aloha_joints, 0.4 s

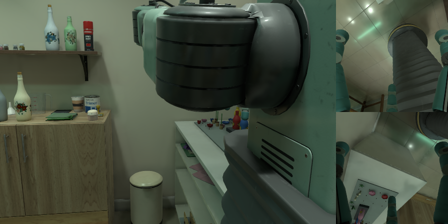R joints -17 125 11 111 -85 85 90, 388 -428 341, 0 0 -100, 0 100 0, 142, tips 0 -82 147, 71 41 147, -71 41 147. L joints 103 11 -88 96 -115 114 -43, 452 -18 324, 0 0 -100, 0 -100 0, 142, tips 0 82 147, 71 -41 147, -71 -41 147. Torso joints 394. Base. Camera -233 274 451, 98 -9 -19, -9 -100 1
[1.792, 0.200, -1.531, 1.675, -2.008, 1.995, -0.744, 1.00, 0.000, 0.082, 0.147, 0.071, -0.041, 0.147, -0.071, -0.041, 0.147, -0.289, 2.182, 0.191, 1.938, -1.485, 1.475, 1.576, 1.00, 0.000, -0.082, 0.147, 0.071, 0.041, 0.147, -0.071, 0.041, 0.147, 0.394, 0.000, 0.000, 0.000]

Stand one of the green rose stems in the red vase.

[1.792, 0.200, -1.531, 1.673, -2.007, 1.995, -0.746, 1.00, 0.000, 0.082, 0.147, 0.071, -0.041, 0.147, -0.071, -0.041, 0.147, -0.291, 2.183, 0.192, 1.937, -1.484, 1.476, 1.575, 1.00, 0.000, -0.082, 0.147, 0.071, 0.041, 0.147, -0.071, 0.041, 0.147, 0.394, 0.007, 0.050, -0.078]
